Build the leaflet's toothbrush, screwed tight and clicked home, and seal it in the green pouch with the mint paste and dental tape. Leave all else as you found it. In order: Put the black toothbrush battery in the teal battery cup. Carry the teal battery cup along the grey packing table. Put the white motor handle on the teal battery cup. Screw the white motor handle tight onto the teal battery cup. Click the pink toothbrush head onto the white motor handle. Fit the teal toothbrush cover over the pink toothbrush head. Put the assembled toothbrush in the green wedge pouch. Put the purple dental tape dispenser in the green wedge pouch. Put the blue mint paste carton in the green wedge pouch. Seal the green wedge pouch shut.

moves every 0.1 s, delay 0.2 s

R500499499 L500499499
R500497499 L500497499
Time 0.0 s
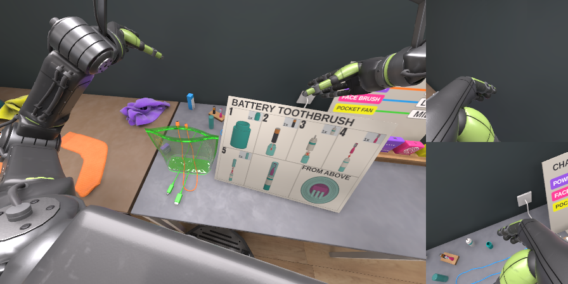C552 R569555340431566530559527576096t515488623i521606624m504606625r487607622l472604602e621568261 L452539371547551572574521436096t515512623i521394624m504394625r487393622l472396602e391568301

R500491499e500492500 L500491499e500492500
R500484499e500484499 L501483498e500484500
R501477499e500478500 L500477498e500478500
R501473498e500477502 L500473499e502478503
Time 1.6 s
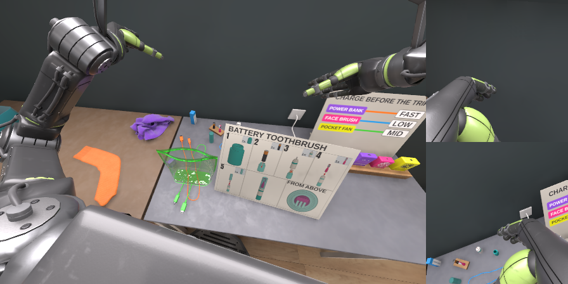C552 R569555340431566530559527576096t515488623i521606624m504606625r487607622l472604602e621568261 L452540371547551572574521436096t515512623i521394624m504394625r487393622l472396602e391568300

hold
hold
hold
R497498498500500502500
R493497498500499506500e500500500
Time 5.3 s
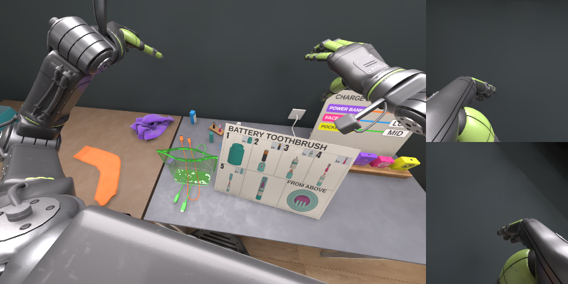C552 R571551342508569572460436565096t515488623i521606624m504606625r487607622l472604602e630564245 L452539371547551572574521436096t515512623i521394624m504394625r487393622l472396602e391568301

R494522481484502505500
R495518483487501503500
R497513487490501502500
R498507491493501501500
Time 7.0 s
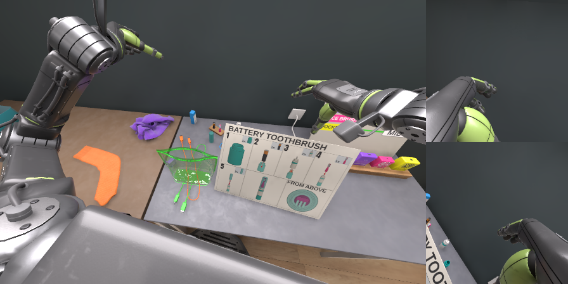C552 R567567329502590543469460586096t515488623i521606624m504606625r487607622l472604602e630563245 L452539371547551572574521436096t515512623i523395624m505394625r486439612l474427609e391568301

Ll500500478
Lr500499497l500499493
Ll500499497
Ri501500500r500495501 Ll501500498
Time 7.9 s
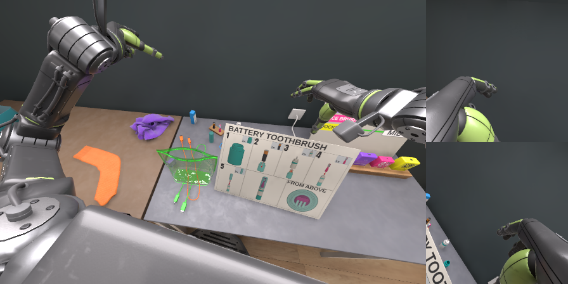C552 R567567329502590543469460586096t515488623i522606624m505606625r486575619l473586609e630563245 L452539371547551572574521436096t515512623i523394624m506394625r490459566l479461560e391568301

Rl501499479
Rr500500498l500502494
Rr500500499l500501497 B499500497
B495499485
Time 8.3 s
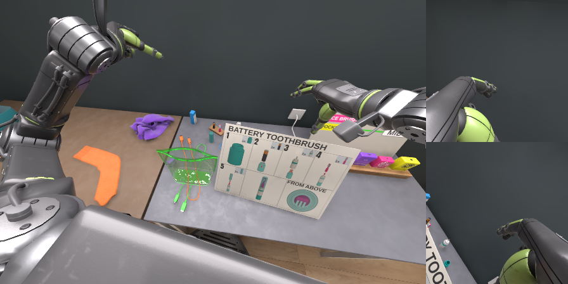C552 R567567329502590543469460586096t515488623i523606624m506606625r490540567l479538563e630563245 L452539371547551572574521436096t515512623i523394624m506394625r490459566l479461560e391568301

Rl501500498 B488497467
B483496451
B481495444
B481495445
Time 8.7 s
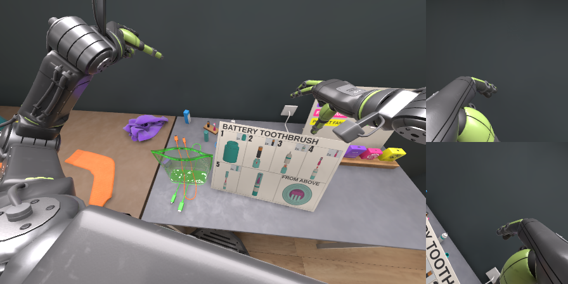C552 R567567329502591542469460586096t515488623i523606624m506606625r490540566l479539560e630563247 L452540371547552572574521436096t515512623i523394624m506394625r490459566l479461560e390568298

B484496455
B490498471
hold
hold
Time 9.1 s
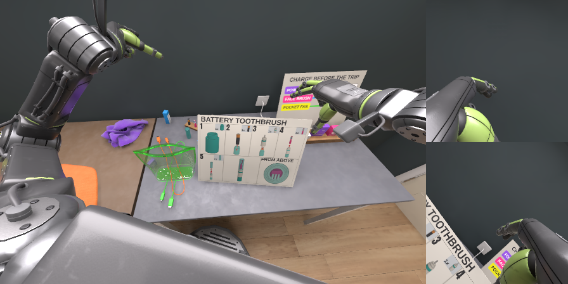C552 R567567330502590543469459586096t515488623i523606624m506606625r490540566l479539560e629563248 L452539372547551572574522436096t515512623i523394624m506394625r490459566l479461560e390568301

hold
hold
hold
hold
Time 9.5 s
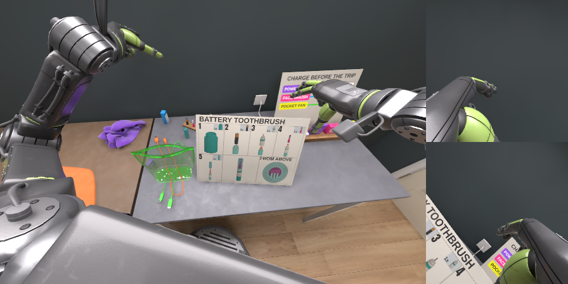C552 R567567330502590543469460586096t515488623i523606624m506606625r490540566l479539560e630563244 L452540372547552572574521436096t515512623i523394624m506394625r490459566l479461560e391568300

hold
hold
hold
hold
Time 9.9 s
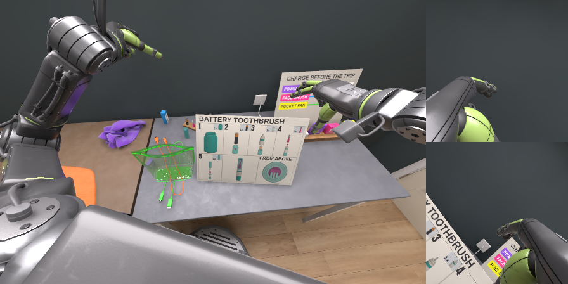C552 R567567329502590543469460586096t515488623i523606624m506606625r490540566l479539560e630563245 L452539371547551572574521436096t515512623i523394624m506394625r490459566l479461560e391568301

L502510504495504509500t500492501i501511501m500508500
L504521508490509519500t500488501i501515501m500512500
L504526511489510523500t500488501i500514501m500512500
L504527511490510523500t500488500i500511500m500512500
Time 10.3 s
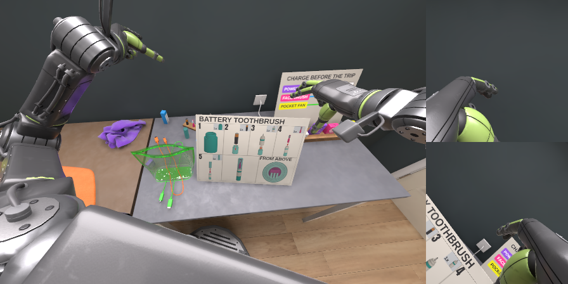C552 R567567329502590543469460586096t515488623i523606624m506606625r490540566l479539560e630563245 L452543373545560567569525432094t515508624i524401625m506398625r490459566l479461560e391568301

L506528511492510523500t500487500i500512500m500512500
L506529511495509524500t500487500i500510500m500512500
L506531511498509524500t500496500i500500499m500502500
L506533511500510524500t501487499i499505499m500506499r500500498l500500498
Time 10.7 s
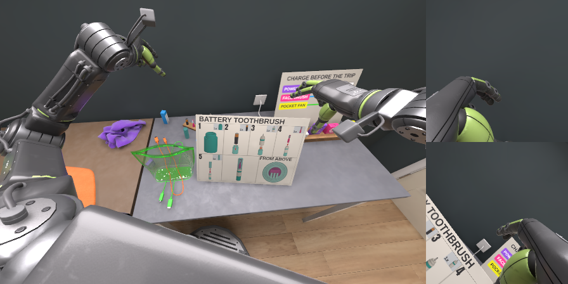C552 R567567329502590543469460586096t515488623i523606624m506606625r490540566l479539560e630563245 L454555377531579552549534420066t515494624i524415626m506412625r490459566l479461560e393567303

L506537511502511522500t500498500i500502500m500502500r500501500l500500499
L506541513504513519500t501487499i499509500m500508499r500500498l500500498e496507493
L506545514504515515500t499503500i500500501m501502500r500500501l500500501
L505547515502516511500i500499500
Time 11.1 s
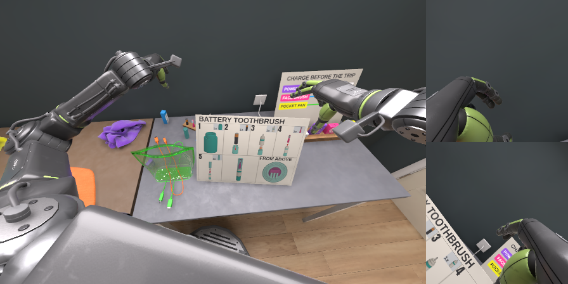C552 R567567329502590543469460586096t515488623i523606624m506606625r490540566l479539560e630563245 L456573383507587549518547414047t515483624i523422625m506420625r490460565l479461559e394570303

L504547516499517507500
L504548517494517503500
L504548518488516501500
L504546519483516501500
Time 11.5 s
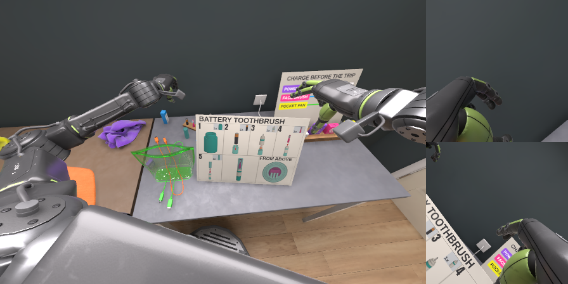C552 R567567329502590543469460586096t515488623i523606624m506606625r490540566l479539560e630563245 L458594390505588548488548413048t515485624i523422625m507422625r490460566l478461560e392573299

L505544520481516503500
L506542519480516505500
L506540518481515508500
L506538515483513510500
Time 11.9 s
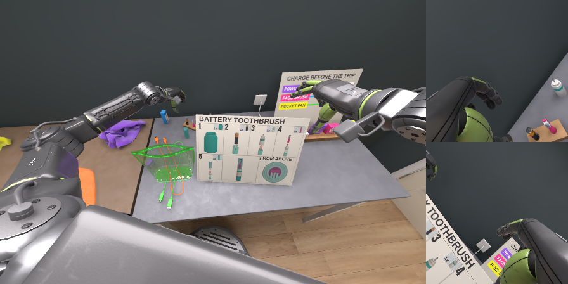C552 R567567329502590543469460586096t515488623i523606624m506606625r490540566l479539560e630563245 L461617398509597521464523409049t515485624i523422625m507421625r490460566l478461560e397575304

L505533508490508507500
L502525503e516505507
L499513500
L499502499501500500500
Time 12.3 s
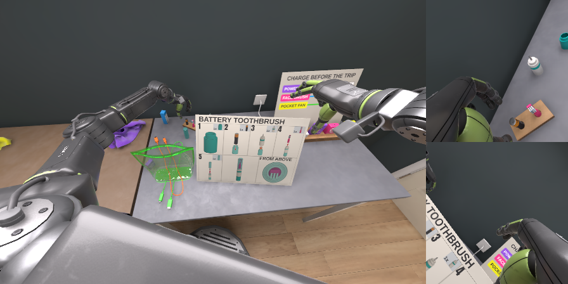C552 R567567329502590543469460586096t515488623i523606624m506606625r490540566l479539560e629563244 L462633402500600499449499414049t515485624i523422625m507421625r490460566l478461560e413577315

hold
hold
hold
hold
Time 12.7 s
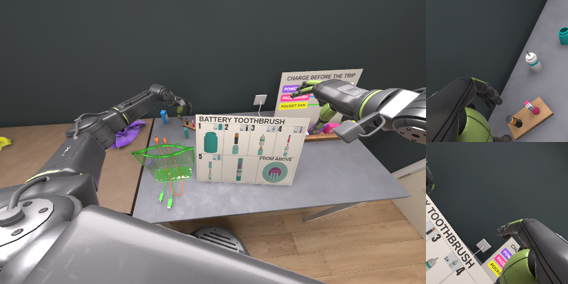C552 R567567329502590543469460586096t515488623i523606624m506606625r490540566l479539560e630563245 L462635403500600500449500414049t515485624i523422625m507421625r490460566l478461560e414577316

hold
L500497498
hold
hold
hold
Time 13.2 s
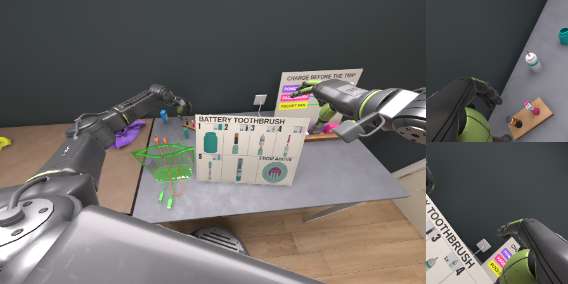C552 R567567329502590543469460586096t515488623i523606624m506606625r490540566l479539560e630563244 L462635403500600500449500414049t515485624i523422625m507421625r490460566l478461560e414577315

L502506498t500495500i500505500m500504500
L504514497
L503517497t500495500m500504500
L502513498t500496500i500505500m500504500
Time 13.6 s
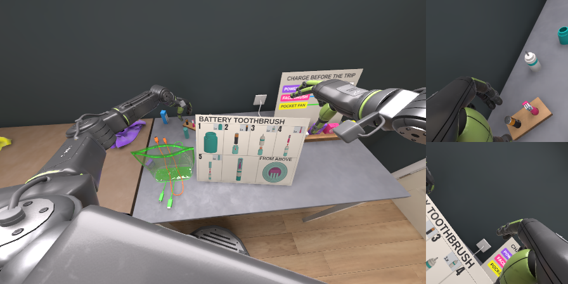C552 R567567329502590543469460586096t515488623i523606624m506606625r490540566l479539560e630563245 L463637402500600500449500414045t515483624i523424625m507423625r490460566l478461560e414578315

L500507498t500497500i500505500m500504500
Lt500497500m500504500
Lt500497500i500505500m500504500
Lt500496500i500505500m500504500
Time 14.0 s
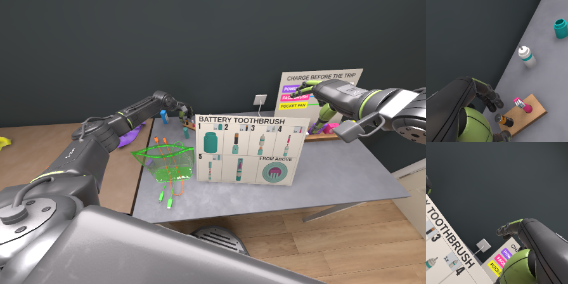C552 R567567329502590543469460586096t515488623i523606624m506606625r490540566l479539560e630563244 L463642402500600500449500414034t515479624i523430625m507428625r490460566l478461560e416580315

Li500505500m500504500
Lt500496500i500505500m500504500
Lt500496500i500505500m500504500
Lt500496500i500505500m500504500
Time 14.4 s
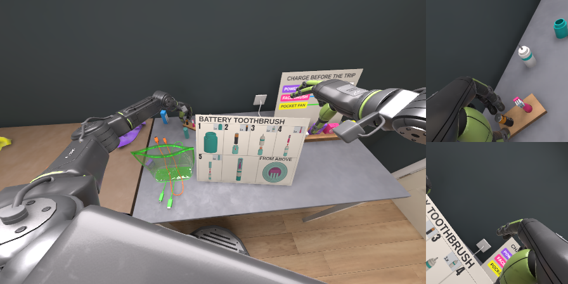C552 R567567329502590543469460586096t515488623i523606624m506606625r490540566l479539560e630563245 L463642402500600500449500414026t515475624i523436625m507433625r490460566l478461560e416580315

Lt500496500i500505500m500504500
Lt500496500i500505500m500504500
Lt500496500i500505500m500504500
Lt500496500i500505500m500504500
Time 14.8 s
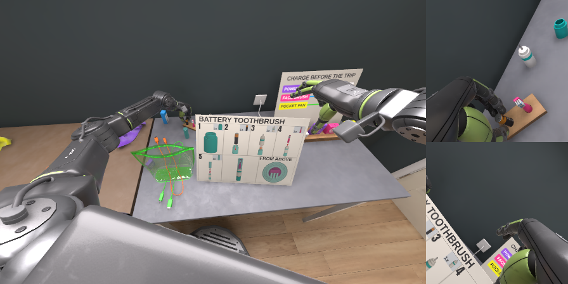C552 R567567329502590543469460586096t515488623i523606624m506606625r490540566l479539560e630563245 L463642402500600500449500414016t515470624i523442626m507438625r490460566l478461560e416580315

Lt500496500i500506500m500504500
Lt500496500m500504500
L500497499t500499500i500502499m499500500
L500487499t501492498i499503498m499502499r500500499l501500499
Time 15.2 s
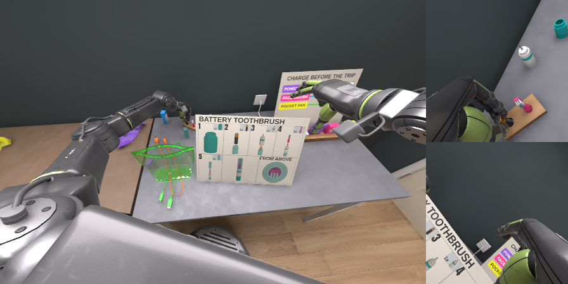C552 R567567329502590543469460586096t515488623i523606624m506606625r490540566l479539560e630563245 L463642402500600500449500414008t515467625i524447626m507442625r490460566l478461560e416580315

L500475499502500500500t501485495i498505497m499505497r500500497l501500497
L501466496511500499500t502482494i498507497m500508496
L502462492520501498500t501485494r500500497
L503459488525502497500t501485495i498508498m500510496r500500497l501500497
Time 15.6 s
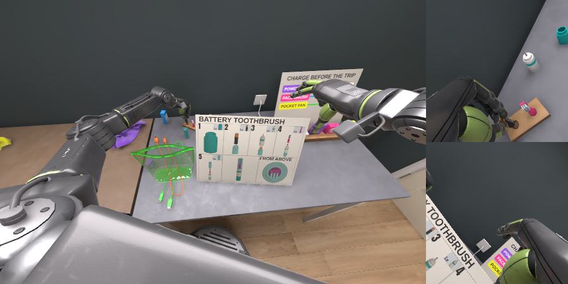C552 R567567329502590543469460586096t515488623i523606624m506606625r490540566l479539560e630563244 L463637402500600501449501414005t515465624i523448625m506442625r490460565l479461559e414578315

L504455487526503496500
L505451488523504497500i498507497r500500497
L506449489518504498500r500500497l500500498
L507448489511502499500
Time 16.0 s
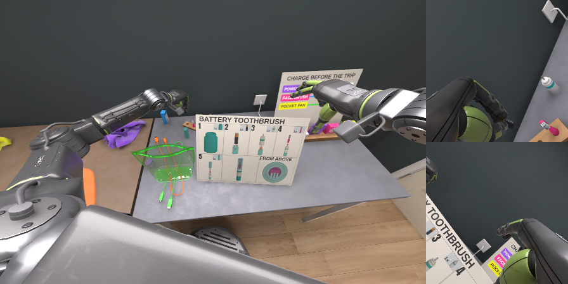C552 R567567329502590543469460586096t515488623i523606624m506606625r490540566l479539560e630563245 L465616399505592539447536423003t515464624i523450625m506442625r490460561l479461555e400577306

L508448487503501499500
L512450482497500498500r500499498l500499498e497480505
L516457475494499497500e501483507
L523474466495500497500e500492503
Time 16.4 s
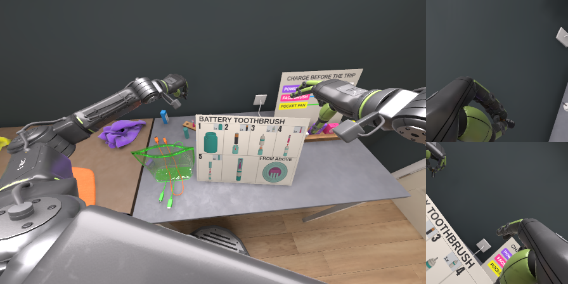C552 R567567329502590543469460586096t515488623i523606624m506606625r490540566l479539560e630563245 L468593394508586551446547430003t515464624i523450625m506442625r490460559l479461553e394573302

L527491460497500497500i499505498m499510495r499499499l500499499
L523498464500500497500
L517499472503501498500
L509499485r500498499l500499500
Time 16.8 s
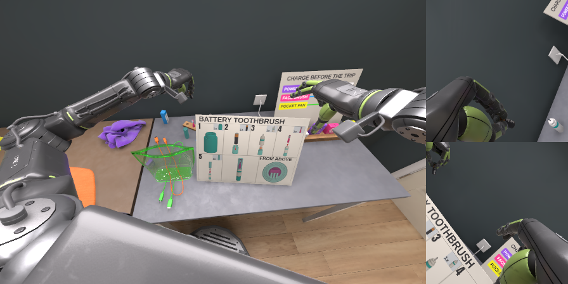C552 R567567329502590543469460586096t515488623i523606624m506606625r490540566l479539560e630563245 L477584381512588546448545427003t515464624i523450625m506442625r490459557l479460551e394568303

L503500495
hold
hold
hold
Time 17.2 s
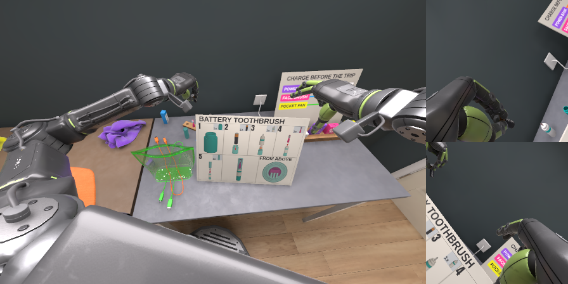C552 R567567329502590543469460586096t515488623i523606624m506606625r490540566l479539560e630563245 L482584374513587548449547428003t515464624i523450625m506442625r490457556l478458551e394570303

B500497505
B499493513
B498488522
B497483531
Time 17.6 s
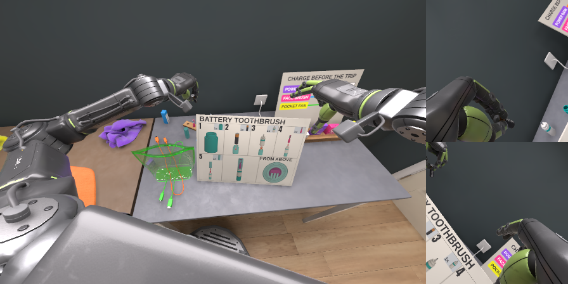C552 R567567329502590543469460586096t515488623i523606624m506606625r490540566l479539560e630563244 L482585374514587548449547428003t515464624i523450625m506442625r490457556l478458551e394570303

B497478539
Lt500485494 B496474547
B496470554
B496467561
